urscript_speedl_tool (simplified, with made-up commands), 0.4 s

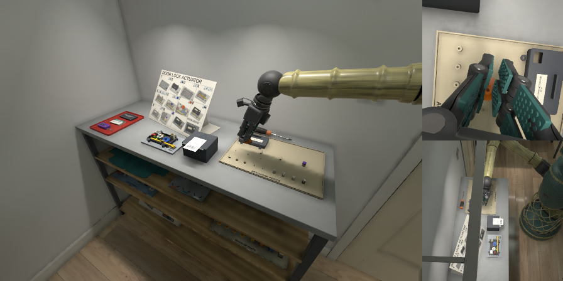R 142 384 625, -23 95 20, 64 -1 77, 11. Base. Camera 490, 0 55 83, 100 0 0

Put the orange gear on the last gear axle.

speedl(in_tool([0.230, -0.094, 0.017, 0.00, 0.00, 0.00]), a=5)
rq_move(255)
set_base([0.000, 0.000, 0.000])
